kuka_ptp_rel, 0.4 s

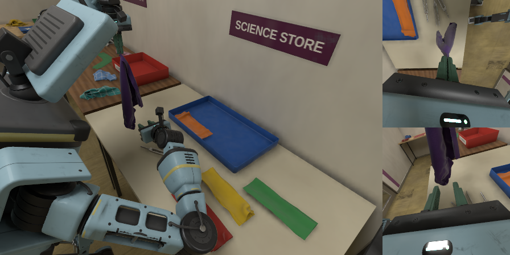R joints 86 44 -64 120 98 -34 -30, 448 6 175, 9 95 -30, 100 -9 0, 32. L joints 155 31 -85 84 120 -115 -48, 471 177 431, 1 0 -100, -95 31 -1, 2. Torso joints 368. Base. Camera 119 -638 714, 53 58 -62, 75 -66 2

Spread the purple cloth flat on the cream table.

R: PTP_REL {A1 -0.08, A2 0.02, A3 -0.01, A4 -0.01, A5 0.02, A6 0.03, A7 -0.08}
L: PTP_REL {A1 0.29, A2 0.40, A3 -0.54, A4 0.14, A5 0.25, A6 0.19, A7 -12.92}
L: GRIP(0.0)
